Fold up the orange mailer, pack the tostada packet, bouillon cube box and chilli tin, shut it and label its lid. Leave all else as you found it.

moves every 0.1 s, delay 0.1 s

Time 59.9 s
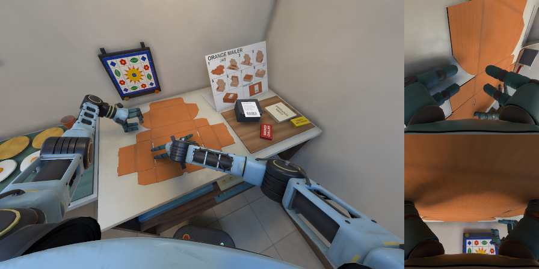C552 R465641343470575559411500455112t519405612i519595613m481595613r481406613e553591283 L419638376566572519568431524040t519528612i519472612m481472612r481528613e412581297 E508552

L504506501e508484513
L505503502e507486511
L508502503e507488508
L508502503e505494505
Rt503505504i500499501 L508501503i500498501e504500502
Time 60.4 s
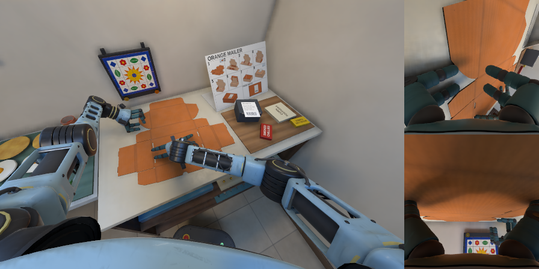C552 R466641343471575560410501456112t518407614i519596611m481595613r481406613e552591283 L420640377566573519569432524039t519528612i519473612m481472612r481528613e414575302 E508552

L508499503e502507499
Rt503504504 L507498503500501500500i500498502e500511496
Rt502505504 L506496502e498512494
Ri500498501 L505495501e497512494
L504495500i500499501e497509495
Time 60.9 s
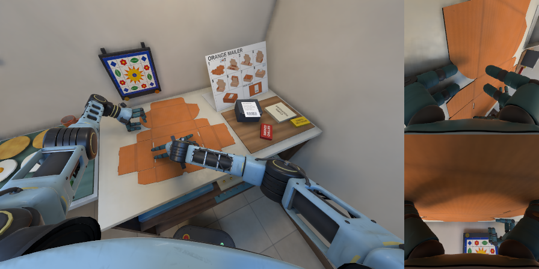C552 R466641343471575559410500456112t519405612i519595612m481595613r481406613e553591283 L421639378565574518570433524041t519528612i519471613m481472612r481528613e415577301 E508552

L502497499e498506496
Ri500499500 L500500498i500501499e498501498
L497503496i500502498
L497506496500500500500i500502498
L497508497499500501500
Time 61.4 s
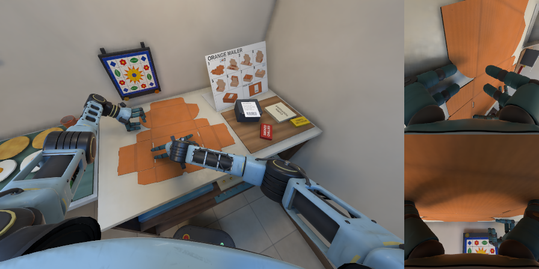C552 R465641343470575559411500455112t519405612i519594613m481595613r481406613e553591283 L421639377565573518569432524041t519528612i519471613m481472612r481528613e414579299 E508552

L501506500
L505503502
L509502504500500500500
Ri500500499 L510502505501500499500
L509501505504500498500i500497502m500499501
